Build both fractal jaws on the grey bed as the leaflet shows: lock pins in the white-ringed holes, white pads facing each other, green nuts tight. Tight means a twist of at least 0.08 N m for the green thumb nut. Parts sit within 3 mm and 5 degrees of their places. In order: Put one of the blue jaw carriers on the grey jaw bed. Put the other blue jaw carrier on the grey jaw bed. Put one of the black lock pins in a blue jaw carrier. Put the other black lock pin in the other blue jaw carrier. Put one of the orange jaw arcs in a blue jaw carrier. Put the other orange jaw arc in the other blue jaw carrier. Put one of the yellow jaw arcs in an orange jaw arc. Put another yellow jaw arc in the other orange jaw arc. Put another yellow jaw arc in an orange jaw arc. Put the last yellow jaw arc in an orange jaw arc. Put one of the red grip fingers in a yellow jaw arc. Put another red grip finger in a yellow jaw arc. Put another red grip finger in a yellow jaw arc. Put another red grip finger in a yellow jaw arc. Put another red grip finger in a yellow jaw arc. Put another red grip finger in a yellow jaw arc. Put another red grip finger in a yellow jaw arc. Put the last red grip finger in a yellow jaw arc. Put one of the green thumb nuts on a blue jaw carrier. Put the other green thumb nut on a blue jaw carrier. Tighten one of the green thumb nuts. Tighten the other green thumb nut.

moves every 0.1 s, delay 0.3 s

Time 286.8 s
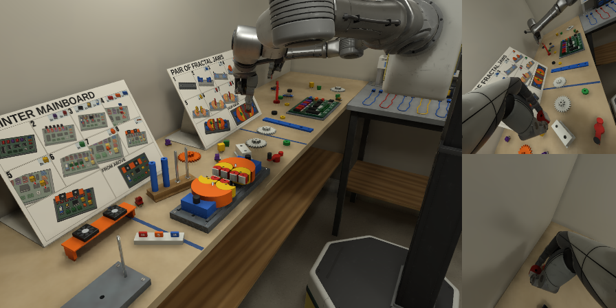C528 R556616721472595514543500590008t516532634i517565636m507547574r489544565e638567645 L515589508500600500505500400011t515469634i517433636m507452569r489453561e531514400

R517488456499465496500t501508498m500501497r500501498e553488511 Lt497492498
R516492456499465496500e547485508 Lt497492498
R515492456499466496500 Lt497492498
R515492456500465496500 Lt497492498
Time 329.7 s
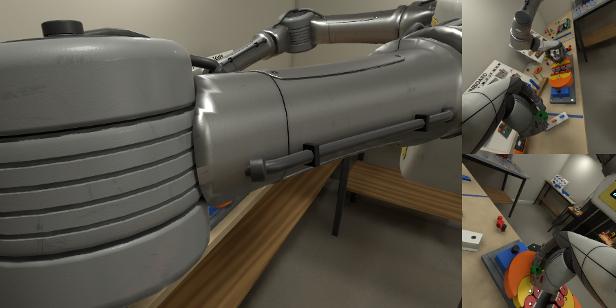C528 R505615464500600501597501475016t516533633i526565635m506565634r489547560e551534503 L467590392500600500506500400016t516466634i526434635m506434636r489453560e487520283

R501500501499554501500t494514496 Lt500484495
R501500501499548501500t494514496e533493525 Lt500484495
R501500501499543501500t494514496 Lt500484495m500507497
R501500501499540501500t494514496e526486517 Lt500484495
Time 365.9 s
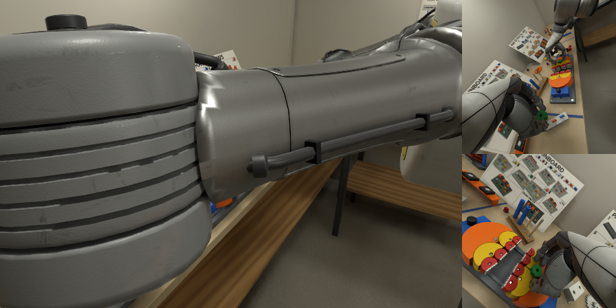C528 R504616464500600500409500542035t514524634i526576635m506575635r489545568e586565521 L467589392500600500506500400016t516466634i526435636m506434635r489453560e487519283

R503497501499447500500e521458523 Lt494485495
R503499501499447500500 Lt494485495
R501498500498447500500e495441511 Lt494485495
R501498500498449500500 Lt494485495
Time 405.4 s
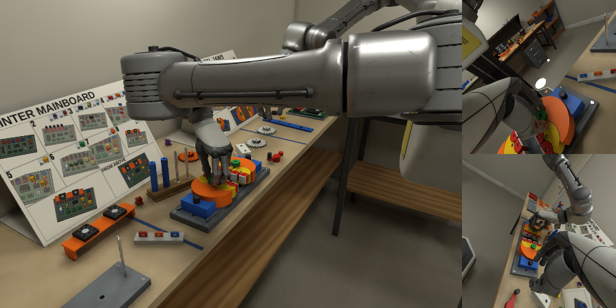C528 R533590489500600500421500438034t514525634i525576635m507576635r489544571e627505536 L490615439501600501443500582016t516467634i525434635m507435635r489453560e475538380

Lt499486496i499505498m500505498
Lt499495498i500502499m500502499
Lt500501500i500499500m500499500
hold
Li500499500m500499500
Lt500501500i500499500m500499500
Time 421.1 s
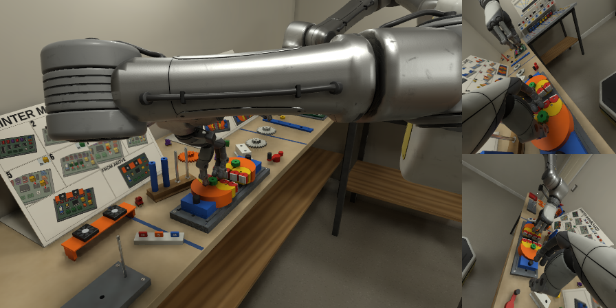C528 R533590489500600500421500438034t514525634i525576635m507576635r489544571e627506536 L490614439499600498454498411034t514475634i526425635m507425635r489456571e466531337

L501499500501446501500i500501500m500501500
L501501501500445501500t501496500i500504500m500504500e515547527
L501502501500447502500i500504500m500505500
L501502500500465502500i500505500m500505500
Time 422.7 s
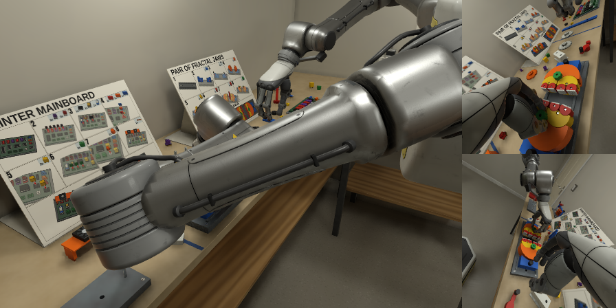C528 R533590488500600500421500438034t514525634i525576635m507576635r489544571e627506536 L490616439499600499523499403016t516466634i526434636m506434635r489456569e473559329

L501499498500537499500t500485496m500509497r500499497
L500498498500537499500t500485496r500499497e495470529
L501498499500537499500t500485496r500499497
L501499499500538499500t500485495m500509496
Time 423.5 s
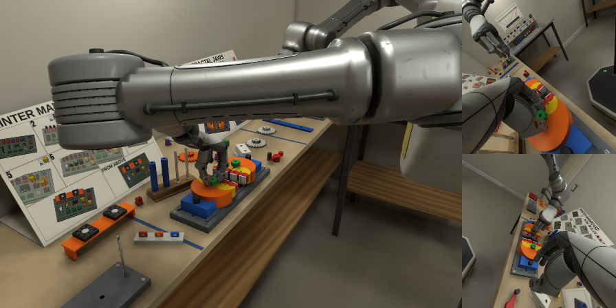C528 R533590489500600500421500438034t514525634i525576635m507576635r489544571e627506536 L490616439499600500425500434016t516466634i526434635m506435635r489455562e466533343

L501499499499552500500t499485495e510505552
L501499499499555500500t499484496i499508498
L501499499499556501500t499484496e515500552
L501500499499557501500t499484495
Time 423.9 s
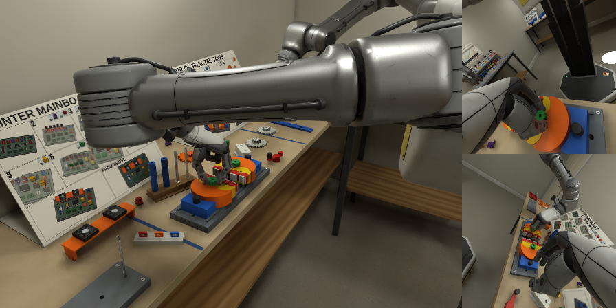C528 R533590489500600500421500438034t514525634i525576635m507576635r489544571e627506536 L490616439500600501401500489016t516467634i525435635m506435635r489454560e468538357

L501499499499554501500t499487496i499506498m500506497
L501499499499536501500t500495498i499502499m500502499e510498524
L501499499500515502500t500501500i500499500m500499500
hold
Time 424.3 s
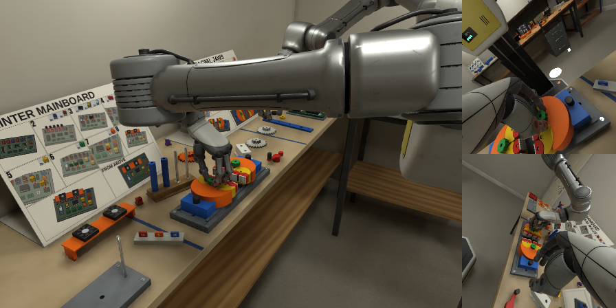C528 R533590489500600500421500438034t514525634i525576635m507576635r489544571e627505536 L490615439501600501423500564016t516467634i526435636m506435635r489454560e473538376

Li500499500m500499500
Lt500501500i500499500m500499500
Lt500502500i500497500m500497500
Lt499506500i500492500m500492500r500501503
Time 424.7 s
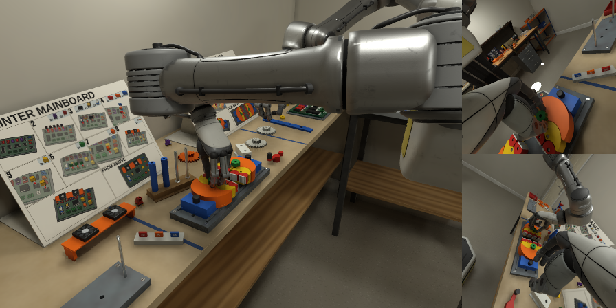C528 R533590489500600500421500438034t514525634i525576635m507576635r489544571e627505536 L490615439500600500447500585019t515469634i526434636m506434635r489454560e475538381

Lt499506500i500492500m500491500r500501506
Lt499503500m500494500r500501506
Lr500501506
Lr500501505
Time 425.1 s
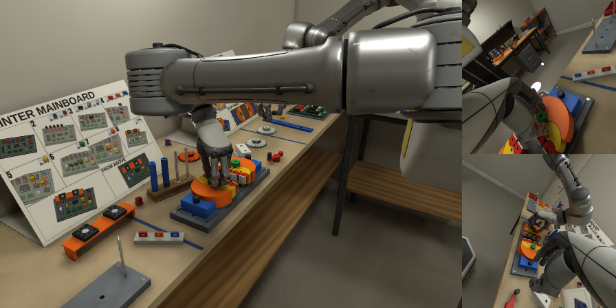C528 R533590489500600500421500438034t514525634i525576635m507576635r489544571e627505536 L490615439500600500447500585029t515473634i526428636m506428635r489455562e475538381

Lr500501504
L501498498
L501497498500498500500
L500496498500480500500
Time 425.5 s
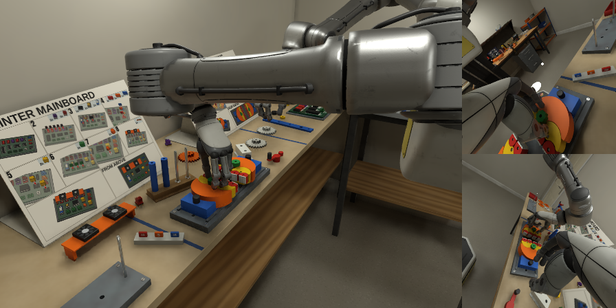C528 R533590489500600500421500438034t514525634i525576635m507576635r489544571e627505536 L490615439500600500447500585034t514475634i526425636m506424635r489456570e475538381

L500496498500460500500e492502480
L499497498500448499500e488500467
L500497498501445499500
L500498498501445499500
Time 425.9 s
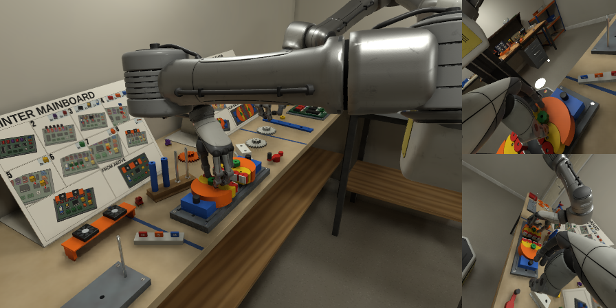C528 R533590489500600500421500438034t514525634i525576635m507576635r489544571e627505536 L490614439499600500432500574034t514475634i526425636m506424635r489456571e474538380

L500498498501445500500e489497452
L500499498501445500500
L500499499501446499500
L500499499501449499500e496487459
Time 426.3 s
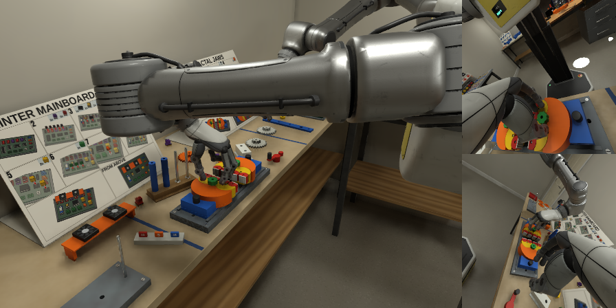C528 R533590489500600500421500438034t514525634i525576635m507576635r489544571e627506536 L490614439499600500400499505034t514475634i526425636m506424635r489456571e469538364

L500499498501452500500
L500498498502456500500
L503499498502459499500e502513470
L504499499502461500500e507548466
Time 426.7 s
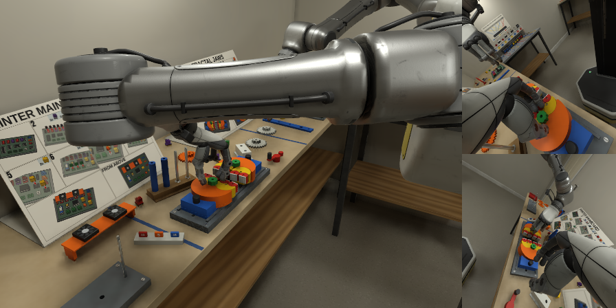C528 R533590488500600500421500438034t514525634i525576635m507576635r489544571e627506536 L490614439499600498424498435034t514475634i526425636m506424635r489456571e466533346

L502500498502456501500e512564468
L500500498502450501500
L500499500502447501500
L500499501501446501500t500498500i499502500m500501500
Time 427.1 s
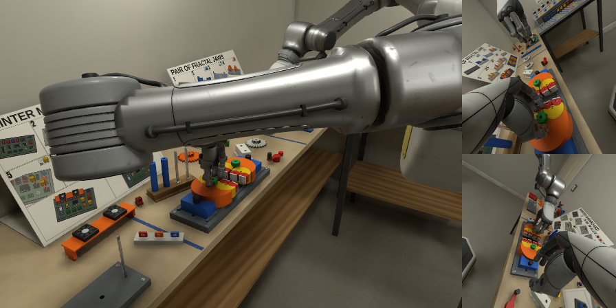C528 R533590489500600500421500438034t514525634i525576635m507576635r489544571e627506536 L491614439500600498474498404034t514475634i526425636m506424635r489456571e467537333

L501501500501446501500t501495500i499506500m500505500
L501502500500448502500t501495500
L501502500500465502500t501495500i500506500m500505500
L501501500500485502500t501496500i500506500m500505500
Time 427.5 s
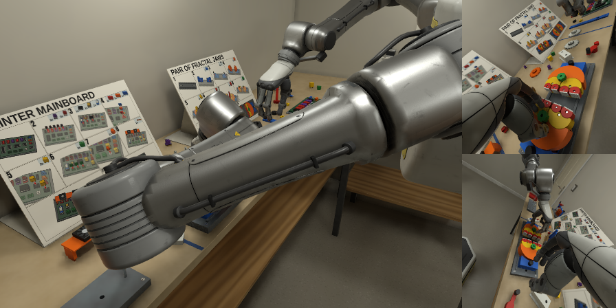C528 R533590488500600500421500438034t514525634i525576635m507576635r489544571e627506536 L490614439502600499547499412032t515474634i526426636m506425635r489456571e474561330

Lt501496500i500506500m500505500
L500500498500501501500t500501500i500501499m500505500
L501501498500516500500t500501500i500500499m500505500e493486488
L501501498499534500500t500495499i499505499m500501499
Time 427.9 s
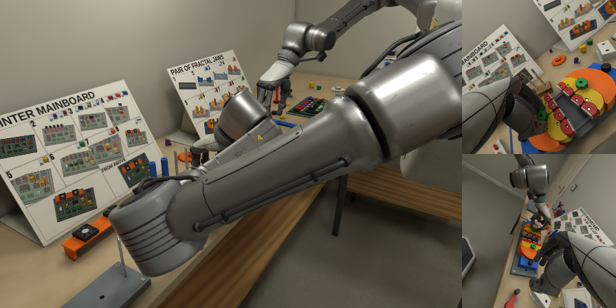C528 R533590489500600500421500438034t514525634i525576635m507576635r489544571e627506536 L490615439500600500579500438020t515468634i526432636m506432635r489456571e479574339

L501500498500542500500t501489497i499509498m500504497r500500498
L501499498501541499500t502483495i498512497m500506496r500500497
L501499498501539499500t501483495i498513496m500508497r500500497
L501499499501537499500t501484495r500500497e488461493
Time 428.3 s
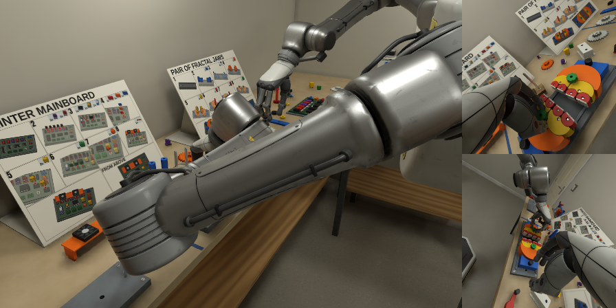C528 R533590489500600500421500438034t514525634i525576635m507576635r489544571e627506536 L490615439499600499556500417018t516467634i526432636m506434635r489456571e476569335

L501498499501524499500t501485495r500500497
L501499498501510499500t501484495m500506497r500500497
Lt501484495r500500497
L501499498500500500500t501484495m500506498r500499497
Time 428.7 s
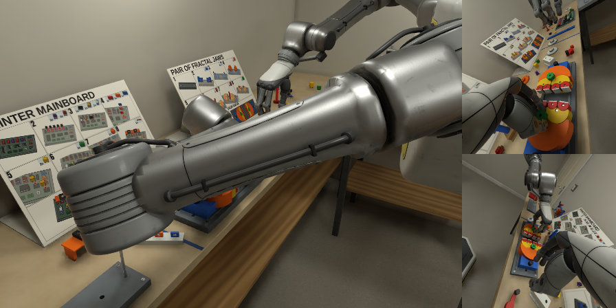C528 R533590488500600500421500438034t514525634i525576635m507576635r489544571e627506536 L490616439500600500506500400016t516466634i526433636m506435635r489456567e472555328

L501499499t501484495r500499497
Lt501484495m500506498
L501499499500502500500t501484495r500499498
L502500499500514500500t501484495
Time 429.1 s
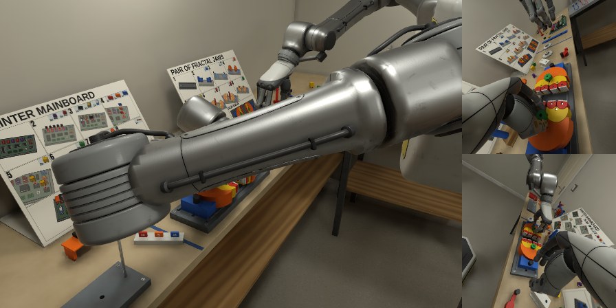C528 R533590488500600500421500438034t514525634i525576635m507576635r489544571e627505536 L490615439500600500502500400016t516466634i526434636m506435635r489456563e471552328

L502500499499528500500t501484495r499498499
L502500499500536500500t501484495
L501499499500537500500t501484495
L500499498500536500500t501484495e495470529
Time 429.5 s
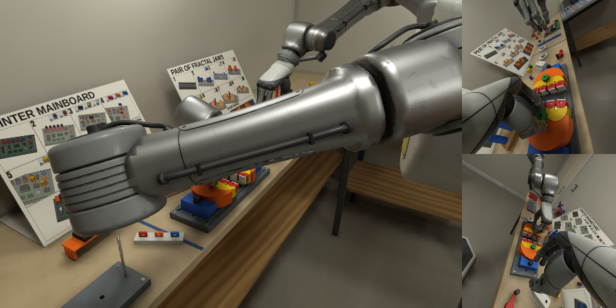C528 R533590488500600500421500438034t514525634i525576635m507576635r489544571e627505536 L490616439500600500489500401016t516466634i526434636m506435635r489454561e470549328

L501499498499537500500t501484495
L501499498499537499500t501484495
L502499498499538499500t501484495
L502499498500539499500t501484495
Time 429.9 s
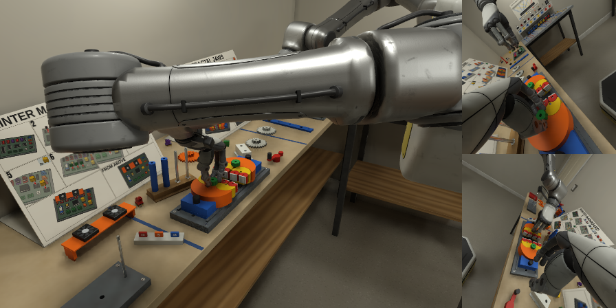C528 R533590489500600500421500438034t514525634i525576635m507576635r489544571e627505536 L490616439499600500440500420015t516466634i526434636m506435635r488453560e466532338

L501500498500541500500t501484495
L501500499499547500500t501484495e507509546
L501500499499552501500t501484495
L501500499499555501500t501484495m500505498e513504554
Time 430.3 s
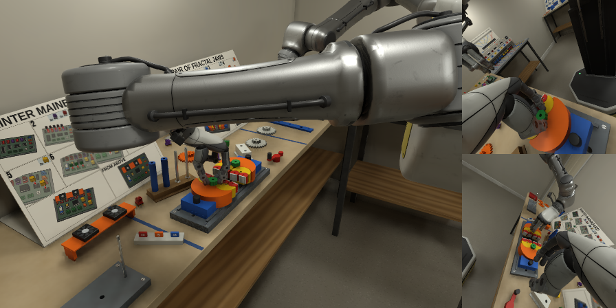C528 R533590489500600500421500438034t514525634i525576635m507576635r489544571e627505536 L490615439500600501410500457015t516466634i526434636m506435635r488453560e467536348

L501500499499556501500t501483495
L501500499500557501500t501483495e515498546
L500500499500554501500t501483495
L501500499499536502500t501483495i498510497
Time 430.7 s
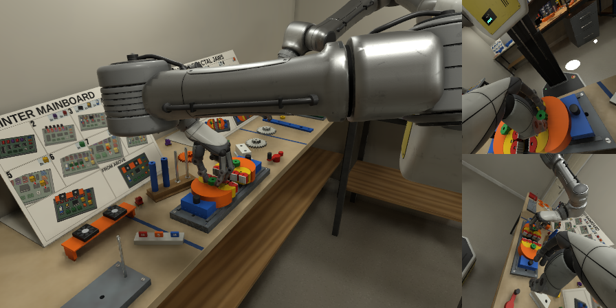C528 R533590489500600500421500438034t514525634i525576635m507576635r489544571e627505536 L490615439501600501407500537015t516467634i526435636m506435635r488453560e470539367

L501500499499515502500t501483495
L500500498t501483495
Lt501483495
Lt501483495
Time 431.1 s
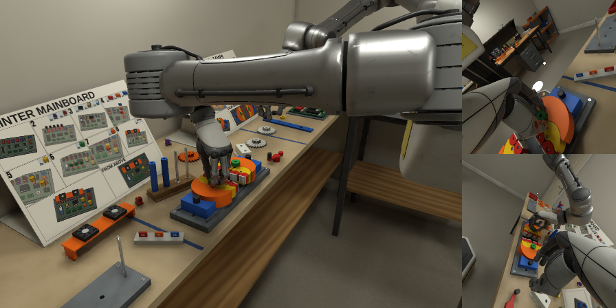C528 R533590489500600500421500438034t514525634i525576635m507576635r489544571e627506536 L490615439501600500447500585016t516467634i526435636m506436635r488453560e475538381

Lt501489497i499507498m500503499
Lt500497500i500502500m500501500
Lt500501500i500499500m500499500
hold
Li499499500m500499500
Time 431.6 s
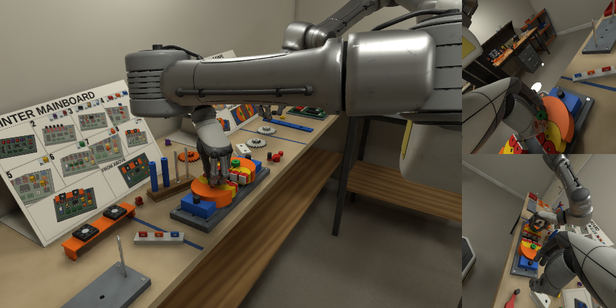C528 R533590489500600500421500438034t514525634i525576635m507576635r489544571e627506536 L490615439500600500447500585016t516467634i526435636m506435635r488453560e475538381

Lt500500499i500499500m500498500
Lt500503500i500496500m500496500
Lt499507500i500489499m500491500r500502504
Lt499507500i499491499r501503507
Lt499503500i499495499r501503507
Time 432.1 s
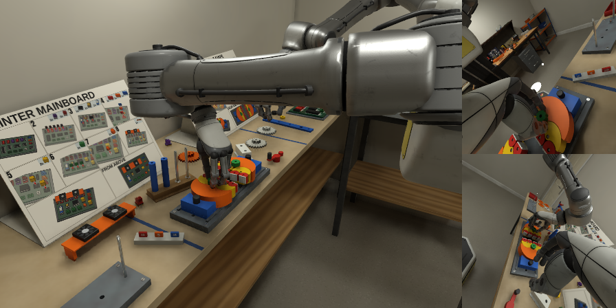C528 R533590489500600500421500438034t514525634i525576635m507576635r489544571e627506536 L490616439500600500447500585020t515469634i526433636m506433635r488453560e475538381

Lt500499500r500501506
Li500501500m501499500r500500504
Lt500499500
L501497499
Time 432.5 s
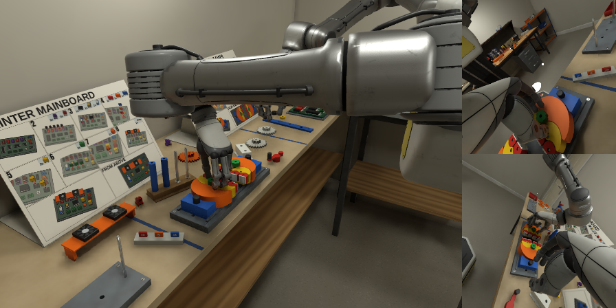C528 R533590489500600500421500438034t514525634i525576635m507576635r489544571e627506536 L490616439500600500447500585035t514476634i525424635m506425635r489457568e475538381

L501496499500494500500r500500501
L500495498500474500500e495499488
L500496498501455500500e490500475
L499497498501446500500e487500464
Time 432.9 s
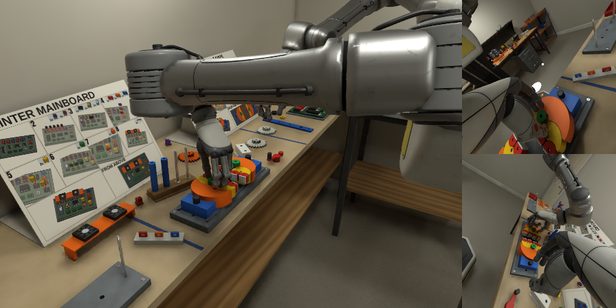C528 R533590489500600500421500438034t514525634i525576635m507576635r489544571e627506536 L490615439500600500447500585034t514474634i526425635m507424635r489456571e475538381

L499499498501445499500
L500499498501445499500e488500454
L500498498501445499500
L500498498501446499500
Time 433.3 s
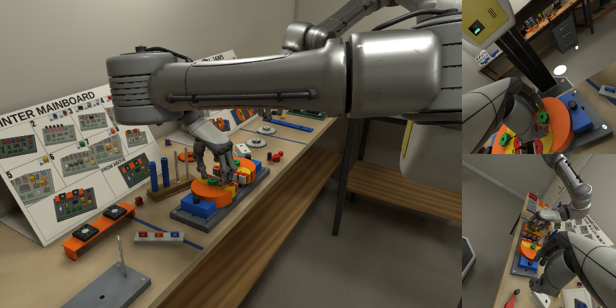C528 R533590489500600500421500438034t514525634i525576635m507576635r489544571e627505536 L490614439499600500407499537034t514474634i526425635m507424635r489456571e471537372

L500499498501447499500e494489455
L500499499501450500500
L500499499502453500500
L501498499502456500500e500493472
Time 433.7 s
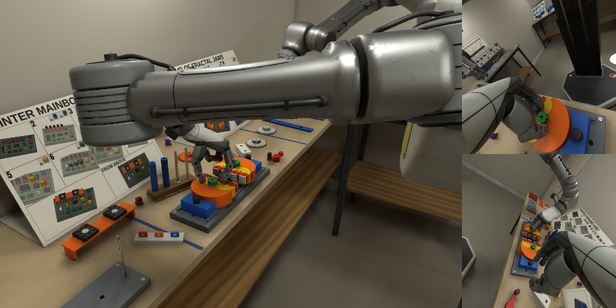C528 R533590489500600500421500438034t514525634i525576635m507576635r489544571e627505536 L490614439499600499408499461034t514474634i526425635m507424635r489456571e467536352

L503498498502460500500e503521468
L504499498502460500500e509555466
L502500499502455500500e514568471
L500500499502449501500
